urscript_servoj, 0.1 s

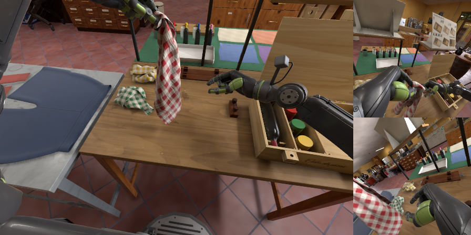R joints 58 49 -60 103 96 -28 53, 526 -48 196, -13 93 -35, 99 13 -2, 12, tips 15 27 124, 15 66 125, 7 43 74, -10 40 66, -22 39 60. L joints 86 49 -45 99 99 -73 59, 489 119 403, -14 -75 -64, -98 18 0, 0, tips 16 -45 124, 16 -59 125, 6 -45 63, -10 -43 56, -22 -42 51. Torso joints 365. Base. Head 8 50. Camera 99 11 529, 63 9 -77, 14 -99 0
servoj([1.0174, 0.8533, -1.0509, 1.7939, 1.6679, -0.4920, 0.9239]) # right
rq_move(222) # right
set_thumb([0.015, 0.027, 0.124]) # right
set_index([0.015, 0.066, 0.125]) # right
set_middle([0.007, 0.043, 0.074]) # right
set_ring([-0.010, 0.040, 0.066]) # right
set_little([-0.022, 0.039, 0.060]) # right
servoj([1.5001, 0.8537, -0.7840, 1.7274, 1.7301, -1.2709, 1.0336]) # left
rq_move(255) # left
set_thumb([0.016, -0.045, 0.124]) # left
set_index([0.016, -0.059, 0.125]) # left
set_middle([0.006, -0.045, 0.063]) # left
set_ring([-0.010, -0.043, 0.056]) # left
set_little([-0.022, -0.042, 0.051]) # left
set_torso([0.365])
set_base([0.000, 0.000, 0.0000])
set_head([0.1410, 0.8732])

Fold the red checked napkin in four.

servoj([1.0143, 0.7264, -1.0084, 1.6483, 1.8214, -0.5962, 0.6896]) # right
rq_move(248) # right
set_thumb([0.016, 0.032, 0.123]) # right
set_index([0.016, 0.062, 0.124]) # right
set_middle([0.006, 0.043, 0.074]) # right
set_ring([-0.010, 0.040, 0.065]) # right
set_little([-0.021, 0.039, 0.060]) # right
servoj([1.5000, 0.8545, -0.7833, 1.7284, 1.7311, -1.2708, 1.0338]) # left
set_thumb([0.020, -0.078, 0.106]) # left
set_index([0.022, -0.028, 0.109]) # left
set_ring([-0.010, -0.044, 0.056]) # left
set_little([-0.021, -0.042, 0.051]) # left
set_base([0.000, 0.000, -0.0001])
set_head([0.1421, 0.8731])
